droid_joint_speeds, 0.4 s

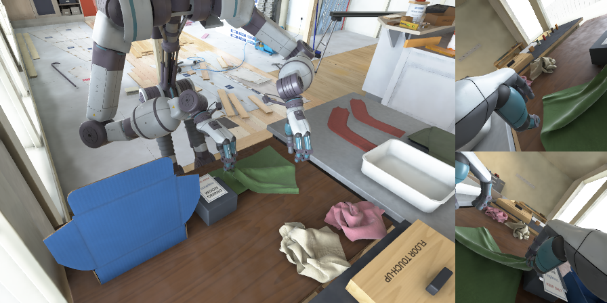R joints 16 24 -34 136 -21 -74 43, 535 -82 113, 39 0 -92, 92 0 39, 0, tips 21 50 152, 30 63 154, 5 62 153. L joints 46 54 -49 125 24 -59 44, 616 167 107, 17 -5 -98, -93 33 -18, 45, tips 21 -25 153, 30 -91 155, 6 -90 154. Torso joints 509. Base. Camera 1116 -518 736, -63 47 -61, 58 82 3

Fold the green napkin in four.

[0.00, 0.00, 0.00, 0.00, 0.00, 0.00, 0.00, 1.00, 0.000, 0.000, 0.000, 0.000, 0.000, 0.000, 0.000, 0.000, 0.000, 0.36, -0.24, -0.28, -0.49, 0.60, 0.09, -0.71, 0.63, 0.000, 0.000, 0.000, 0.000, 0.000, 0.000, 0.000, 0.000, 0.000, 0.000, 0.000, 0.000, 0.000]
